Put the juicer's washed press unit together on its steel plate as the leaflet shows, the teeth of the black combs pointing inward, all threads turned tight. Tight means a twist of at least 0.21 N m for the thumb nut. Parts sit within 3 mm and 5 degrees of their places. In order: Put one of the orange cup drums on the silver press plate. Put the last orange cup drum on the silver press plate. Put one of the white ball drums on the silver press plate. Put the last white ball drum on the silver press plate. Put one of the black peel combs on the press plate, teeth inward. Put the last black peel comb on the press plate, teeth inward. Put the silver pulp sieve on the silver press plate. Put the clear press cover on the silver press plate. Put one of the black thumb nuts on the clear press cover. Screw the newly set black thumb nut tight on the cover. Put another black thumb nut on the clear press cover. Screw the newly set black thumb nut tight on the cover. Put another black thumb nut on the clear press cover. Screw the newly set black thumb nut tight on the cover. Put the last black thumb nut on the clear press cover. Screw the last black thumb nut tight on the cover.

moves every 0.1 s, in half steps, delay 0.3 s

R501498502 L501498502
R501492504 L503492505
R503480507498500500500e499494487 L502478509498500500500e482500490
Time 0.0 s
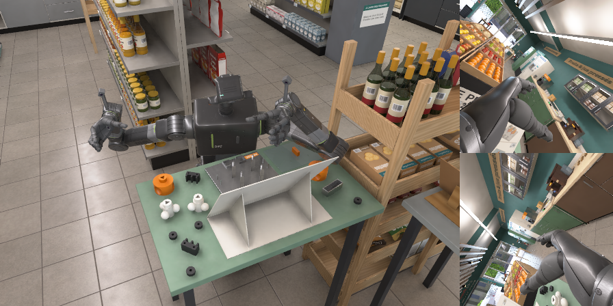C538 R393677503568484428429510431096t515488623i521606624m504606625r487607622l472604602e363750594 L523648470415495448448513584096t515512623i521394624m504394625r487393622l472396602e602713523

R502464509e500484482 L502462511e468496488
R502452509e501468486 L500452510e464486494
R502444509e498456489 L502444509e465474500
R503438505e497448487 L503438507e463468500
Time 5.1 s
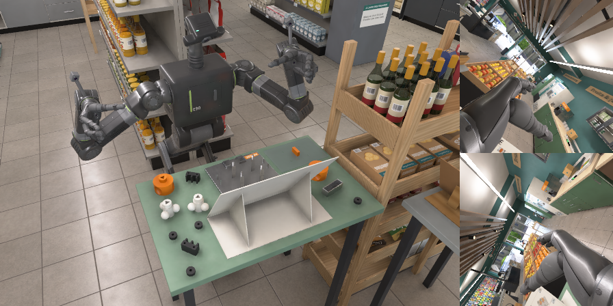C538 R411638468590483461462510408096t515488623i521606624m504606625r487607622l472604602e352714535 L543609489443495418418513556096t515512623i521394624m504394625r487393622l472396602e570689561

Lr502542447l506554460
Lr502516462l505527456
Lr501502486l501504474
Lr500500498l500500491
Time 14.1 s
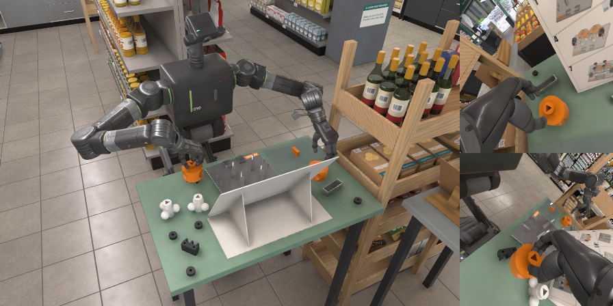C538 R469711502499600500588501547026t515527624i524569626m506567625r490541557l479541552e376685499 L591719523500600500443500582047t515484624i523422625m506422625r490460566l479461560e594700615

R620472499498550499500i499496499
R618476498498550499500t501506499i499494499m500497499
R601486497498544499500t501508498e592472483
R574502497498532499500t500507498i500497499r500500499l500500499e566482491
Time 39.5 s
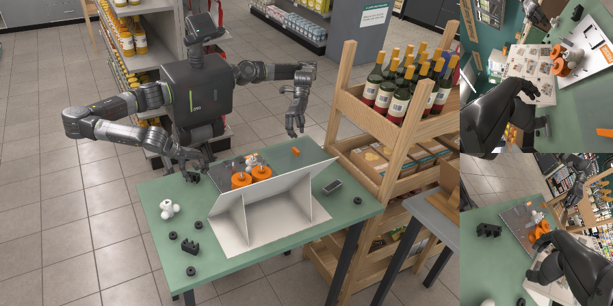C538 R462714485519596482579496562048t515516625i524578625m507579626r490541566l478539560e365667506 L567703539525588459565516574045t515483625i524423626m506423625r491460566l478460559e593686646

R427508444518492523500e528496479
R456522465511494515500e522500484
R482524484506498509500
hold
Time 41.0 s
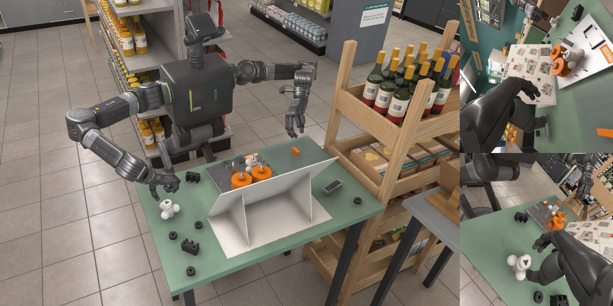C538 R441718470500600500574500567048t515516625i524578625m507579626r490541566l478539560e371667503 L567703539525588459565516574045t515483625i524423626m506423625r491460566l478460559e593686646

R499516502t500502500i500499500m500498500
R499534502t501509499i499496500m500495499r500500499l501500499
R499548502t500502500i500498500m500497500r500499500l501500500
R500548500t500505499i500497499m500497499r500500499
R500540500t501512498i500493499m500493499r500500498l500500498
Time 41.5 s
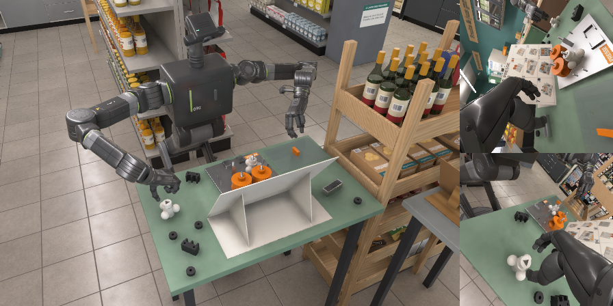C538 R441722470500600500574500567044t515518624i524577626m506577626r490541566l478539559e371668502 L567703539525588459565516574045t515483625i524423626m506423625r491460566l478460559e593686646

R500528500t500504500i500495500m500495500r501500500l500500501
R500514500t500502501m500496501r500500501l500500501
Rt499497501i500501501m500500501
Rt501510498i499496499m500495498r500500499l500500499
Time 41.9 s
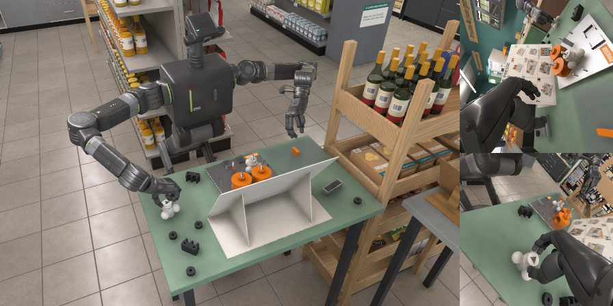C538 R441730470500600501574500567028t516527623i524571625m506570625r490540565l479539558e371671502 L567703539525588459565516574045t515483625i524423626m506423625r491460566l478460559e593686646

R499498502t502522493i499488497m499489496r500500497l501500497
Rt502525491i499486496m499487495
Rt502522493i499488497r500500497l501501497
Rt501520494r500500497
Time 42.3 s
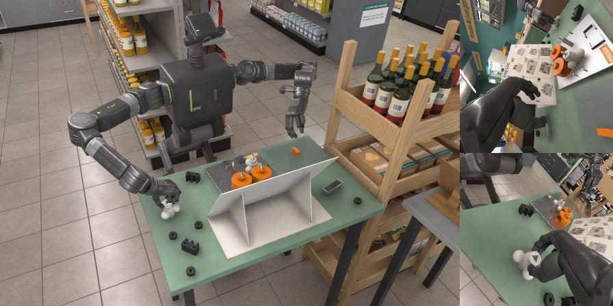C538 R441731470500600500574500567025t516529624i523569625m506569625r490540565l479539559e371671502 L567703539525588459565516574045t515483625i524423626m506423625r491460566l478460559e593686646

R503486502t501518495i498490498m500490497l500500498
R508464506t501516495i499491498m500492497r500500497l500500498
R528448523500504500500t501514496i499493499m500493498l500500498e498478503
R558446545500508500500t500512497i499494499m500494499r500500497l500501498e506472499
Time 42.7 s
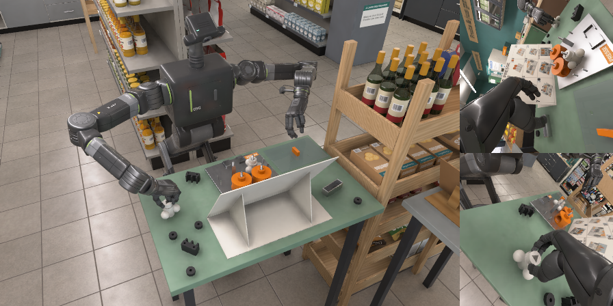C538 R441731470500600500574500567024t515529624i524568625m506567625r490540562l479540556e371671502 L567703539525588459565516574045t515483625i524423626m506423625r491460566l478460559e593686646

R581452562500510500500t500510498i499495499m500495499r500501497l500501498e512476494
R592456570500512500500t500508498i499495499l500501498e519478491
R594460572500514500500t500507498i500496499m500496498e525472489
R592460570498514499500t500506498i500497499m501497498r499501499l500501499
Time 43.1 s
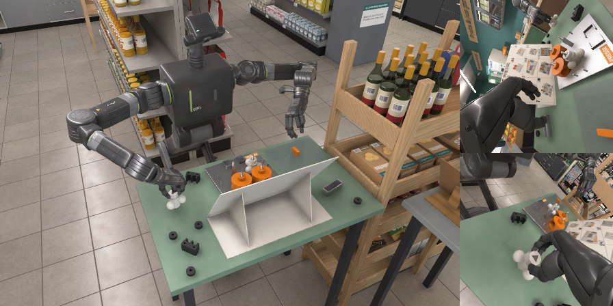C538 R451721477500600500577500564025t515528624i524569625m506568625r490540558l479540553e372666502 L567703539526588459565516574045t515483625i524423626m506423625r491460566l478460559e593686645

R592462570498514499500t500505499m501497499r499502499
R593462573501514498500t501507498e550464482
R593460573501514498500t501511497i499495499m500495498e559456484
R594460572500514500500t501513497m499494498e568450485
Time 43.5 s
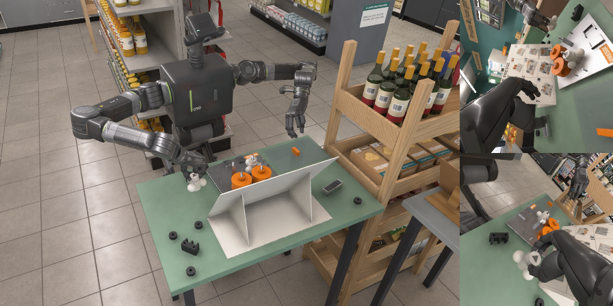C538 R470713492499600499583501556026t515527624i524569625m507568625r490542556l478542551e379661499 L567703539525588459565516574045t515483625i524423626m506423625r491460566l478460559e593686645

R592462570500514500500t501513497i499493499m499493498e575450488
R589462568501512498500t501514497e578446495
R575474560501510498500t501513497e573456499
R552492544500508497500t501511497i499494498m500494498
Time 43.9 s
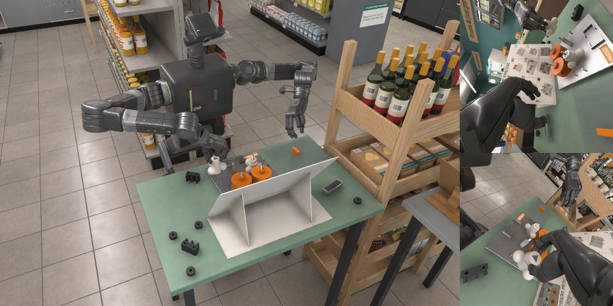C538 R489706506499600499588501548025t515528624i524569625m506568625r490543556l478542551e393651496 L567703539525588459565516574045t515483625i524423626m506423625r491460566l478460559e593686645

R528506526500506497500t501509498i499495499m500495499
R510510510t500507498i499496499m500496499
R500508500t500506499i499497499
R497504498500500500500t500505499m500497499
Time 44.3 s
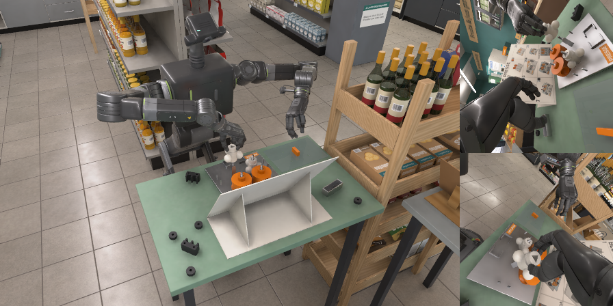C538 R502703516500600500591500542025t515528624i524569625m506568625r490543556l478542551e404644496 L568703539525588459565516574045t515483625i524423626m506423625r491460566l478460559e593686645

Rr500500501l500500501
hold
Rt500507499
Rt501507498
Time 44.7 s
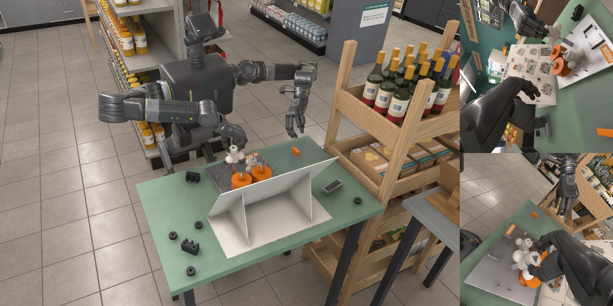C538 R502705516500600500591500542026t515527624i523569625m506568625r490543557l478542552e405645495 L567703539525588459565516574045t515483625i524423626m506423625r491460566l478460559e593686645

Rm500496499r500500499
Rl501500499
R494498501t500508498
Rt500510498i500495499m500495498
Rt500511497i500494499
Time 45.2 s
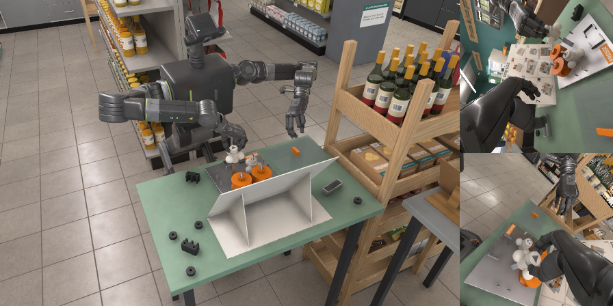C538 R502705516500600500591500542026t515527624i523569625m506568625r490542557l478542552e405645495 L568703539525588459565516574045t515483625i524423626m506423625r491460566l478460559e593686645

Rm500494498
hold
hold
R498504499500498500500t500509498i499495499m500495498r500501499
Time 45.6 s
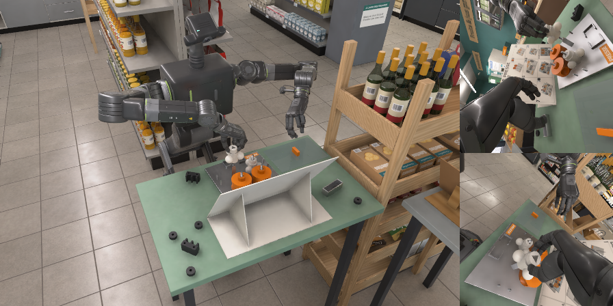C538 R502705516500600500591500542025t515528624i524568625m506568625r490542556l478542551e405645495 L568703539525588459565516574045t515483625i524423626m506423625r491460566l478460559e593686645

R498510499
R498516499500498500500i499496499
R498518499m500496499
R497520500t501509498
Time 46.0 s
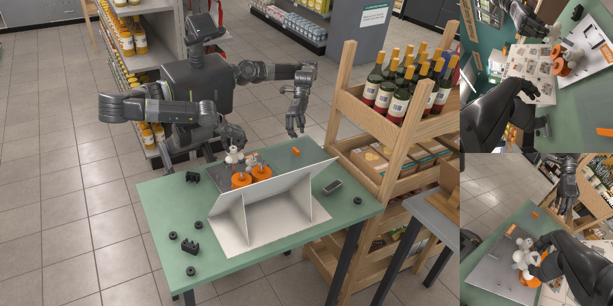C538 R502706516500600500590500543025t515527624i524568625m506568625r490543556l478542551e405646495 L568703539525588459565516574045t515483625i524423626m506423625r491460566l478460559e593686645

R497524500
R497528500
R497532500e505508496
R497536500e505506496
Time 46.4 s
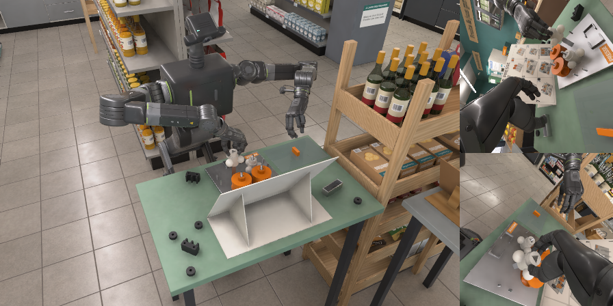C538 R502710516500600500590500543026t515527624i524568625m506568625r490543556l478542551e405648494 L568703539525588459565516574045t515483625i524423626m506423625r491460566l478460559e593686645

R497542500e509514494
R497548500e510518493
R497550500e510518493
R496538499
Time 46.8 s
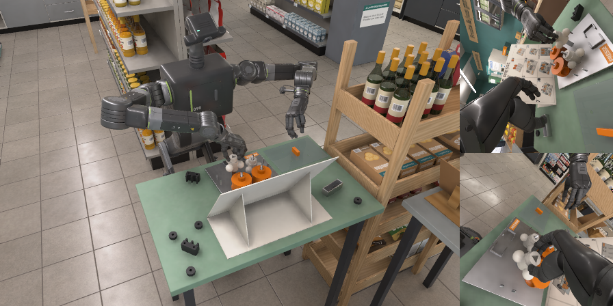C538 R502718516500600500590501543026t515527624i524568625m506568625r490543556l478542551e407650493 L568703539525588459565516574045t515483625i524423626m506423625r491460566l478460559e593686645

R496528499
R497512500
hold
hold
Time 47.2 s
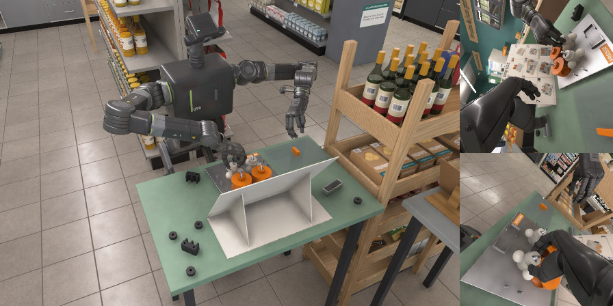C538 R502726516500600500590501543026t515527624i524568625m506568625r490543556l478542551e408653492 L568703539525588459565516574045t515483625i524423626m506423625r491460566l478460559e593686645

hold
Rt500504499i500498499m500498499
Rt501500500i500499500m500499500
Rt500499500i500501500m500501500
Rt500499500i500502500m500502500
R498500499t500498500i500503500m500503500
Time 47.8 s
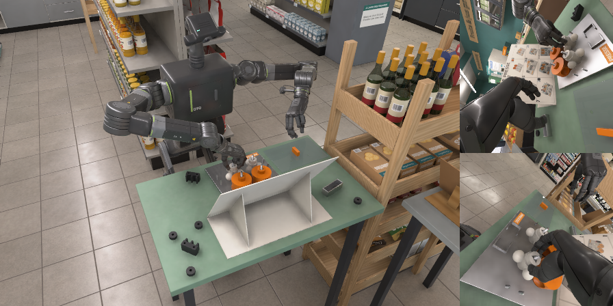C538 R502727516500600500590500543026t515527624i524569625m506568625r490543556l478542551e409653492 L568703539525588459565516574045t515483625i524423626m506423625r491460566l478460559e593686645

Rt500497500i500503500m500503500
Rt500494500i500505500m500506500r500498504l500499503
R497498500t500494500r500499504
Rm500503500r500498507l501498506
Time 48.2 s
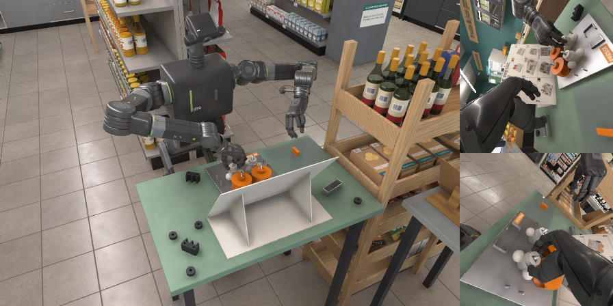C538 R502727516500600500590500543031t515525624i524571625m506570625r490543556l478542551e409654492 L568703539525588459565516574045t515483625i524423626m506423625r491460566l478460559e593686645

hold
Rr500500503l500500503
Rr500500502l500500502
Rr500500502l500500502 L493488500t500505500i499495500m500495500
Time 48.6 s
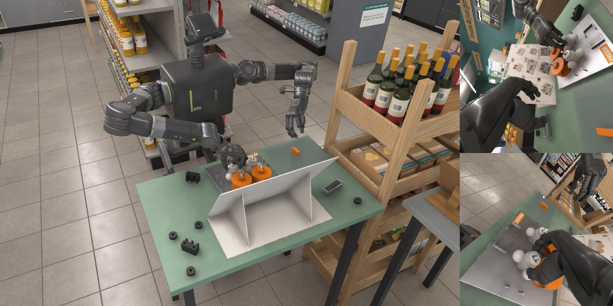C538 R502727516500600500590500543041t515519624i524575625m506575625r490541560l478540555e409654492 L568703539525588459565516574045t515483625i524423626m506423625r491460566l478460559e593686645

L484468498501504498500t500511500i499489500m500490500
R496486499r500500502 L456468492501514498500t500513500i500487500m500488500
R495462496r500499501l500499501 L417488484502526501500
R485440479496506495500t500494500i500506500m500506500 L388514477505534504500
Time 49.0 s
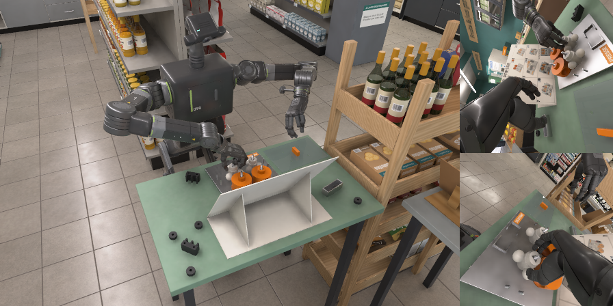C538 R502727516500600500590501543042t515518624i524575625m506575625r490541565l479540559e409654492 L566701539525588459566516574054t515488625i523419626m506418625r491460566l478460559e594688643

R469424455494516488500t500488500i500511500m500511500e432472522 L375524475506538502500
R449424430490524483500t500486500i500514500m500514500 L370526474506540502500
R436430411487530481500 L367528474504540501500
R429440401484532481500 L366528476504540501500
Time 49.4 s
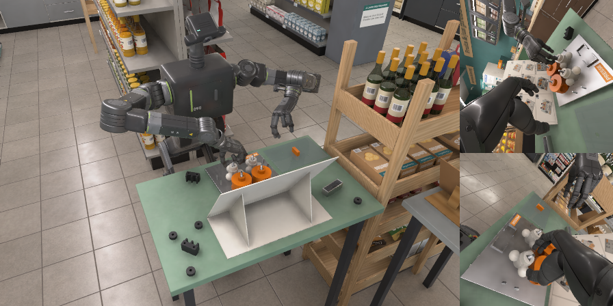C538 R499717511503600497592498539052t515513624i524581625m506581626r490540566l478539560e401650494 L547702534515589457580515559072t515497625i524410626m506410625r491460566l478460559e595698625

R430444399481532481500t500498500e405508542 L369528476504538498500
R432444400480534483500e414510543 L370528474502540497500
R432442400479534482500e424514543 L370528474504540495500
R433446399479534485500e437516538 L371528477502538494500
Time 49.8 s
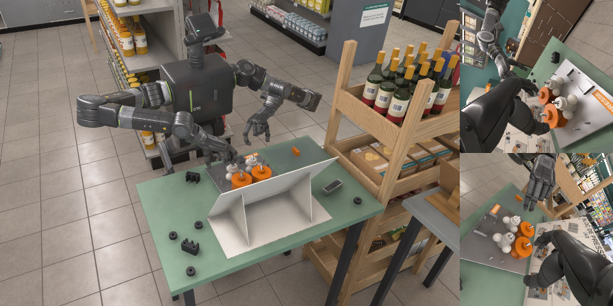C538 R487705492515598485597488519072t515504624i524590625m506590626r490540566l478539560e380651501 L520708529504591458593513535072t515497625i524410626m506410625r491460566l478460559e589706600

R437450397481534489500e453514530 L371528477500538493500
R443464391489536494500e479506515 L371528477498538493500
R453486381503538502500e509496494 L371528477496538492500
R468514375518536509500e539488474 L375528478496536492500
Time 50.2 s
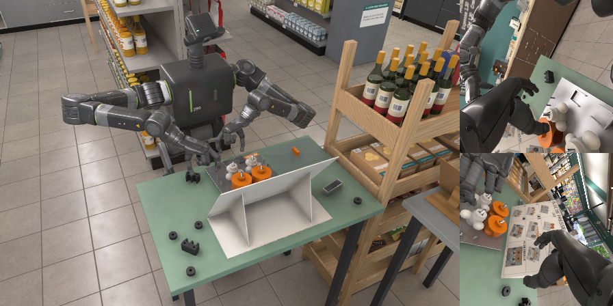C538 R475695473520593470598479501072t515503624i524590625m506590625r490540566l478539560e369653507 L497713524497591459599508512072t515497625i524410626m506410625r491460566l478460559e580710582

R482542375535534513500e572488453 L384528479496536492500
R493562388541530512500e584498447 L410528484496528495500
R499574410537524510500e585516446 L447534491497516498500
R502574437528516509500e567526460 L478530499497506500500
